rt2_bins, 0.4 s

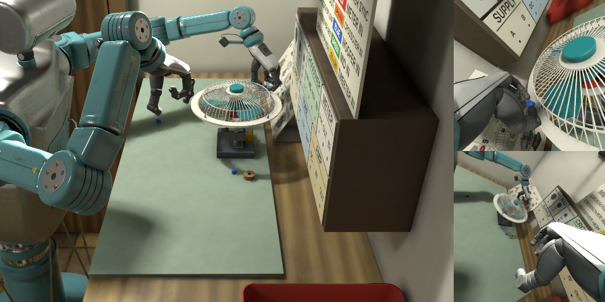R 468 -164 1145, 0 0 -100, 71 71 0, 40, tips 15 9 115, 15 84 117, 6 44 74. L 701 291 960, 0 0 -100, -76 64 0, 10, tips 18 -29 106, 18 -64 108, 6 -43 69. Base. Camera 573 -1144 1671, 1 84 -54, 100 -1 1

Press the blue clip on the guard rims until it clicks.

0 128 128 128 128 128 128 151 128 128 128 128 128 128 128 128 128 128 128 138 128 128 128 242 128 124 129 128 132 128 128 128 131 128 128 128
